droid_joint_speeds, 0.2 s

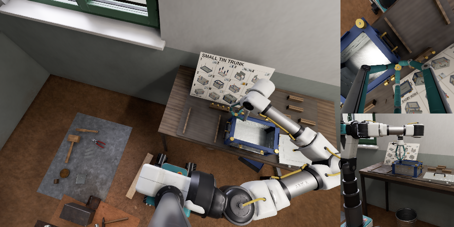R joints 89 62 -90 125 88 -89 42, 487 -261 135, 0 0 -100, 93 37 0, 14, tips 0 -13 198, 17 1 199, -8 6 198. Torso joints 403. Base. Camera 42 4 1052, 34 11 -93, 29 -96 -1

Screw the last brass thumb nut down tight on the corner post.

[-0.01, 0.00, 0.00, -0.01, -0.01, 0.00, -0.02, 0.92, 0.005, 0.003, -0.001, -0.006, 0.006, 0.000, -0.008, -0.009, 0.000, 0.000, 0.000, 0.000, 0.00]
